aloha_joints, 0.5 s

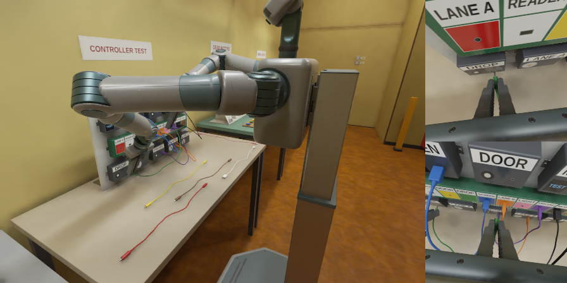R joints 104 17 -108 115 -114 77 -77, 618 -11 240, 50 0 -87, 0 -100 0, 9. L joints 94 40 -125 112 -136 56 -86, 659 231 76, 50 0 -87, 1 -100 0, 9. Torso joints 781. Base. Camera -108 846 564, 45 -82 -35, -88 -48 1
[1.641, 0.701, -2.183, 1.959, -2.378, 0.971, -1.494, 0.07, 1.815, 0.295, -1.886, 2.007, -1.992, 1.342, -1.339, 0.07, 0.781, 0.000, 0.000, 0.000]

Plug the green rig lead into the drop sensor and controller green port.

[1.641, 0.677, -2.178, 1.882, -2.335, 0.930, -1.544, 0.00, 1.814, 0.295, -1.886, 2.005, -1.992, 1.341, -1.342, 0.00, 0.781, 0.000, 0.000, 0.000]
